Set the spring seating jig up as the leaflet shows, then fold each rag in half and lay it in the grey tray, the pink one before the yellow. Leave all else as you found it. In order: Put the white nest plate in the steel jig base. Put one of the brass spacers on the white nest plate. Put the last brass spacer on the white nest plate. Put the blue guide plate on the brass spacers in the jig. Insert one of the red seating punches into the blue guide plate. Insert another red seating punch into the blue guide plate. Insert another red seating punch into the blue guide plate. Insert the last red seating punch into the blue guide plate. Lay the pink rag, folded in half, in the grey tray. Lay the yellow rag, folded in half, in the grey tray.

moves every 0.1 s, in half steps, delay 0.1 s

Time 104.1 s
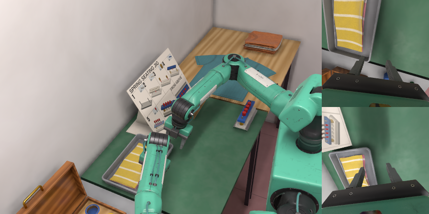C539 R500775529486599507588516455060e568721596 L476774483487599507588515455060e479721386

R548474472487500475500 L550474473486500476500
R531482481491500484500 L532482483490500482500
R516492491496500491500 L516492491
R507496495
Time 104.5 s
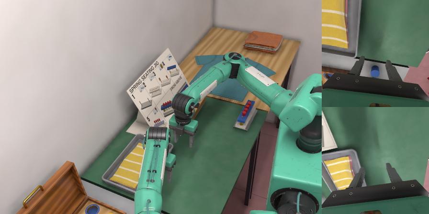C539 R507771525499600501589501455060e568720595 L483770479500600500589500454060e479720386

hold
hold
hold
hold
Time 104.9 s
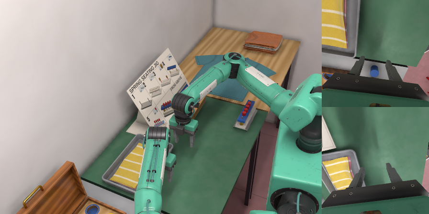C539 R507771524500600500589500455060e568720595 L483770479500600500589500454060e479720386

hold
hold
hold
hold
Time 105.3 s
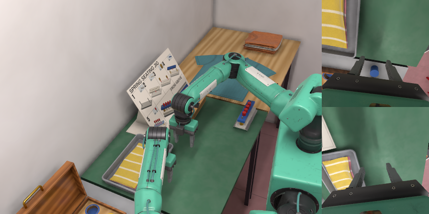C539 R507771524500600500589500455060e568720595 L483770479500600500589500454060e479720386

done
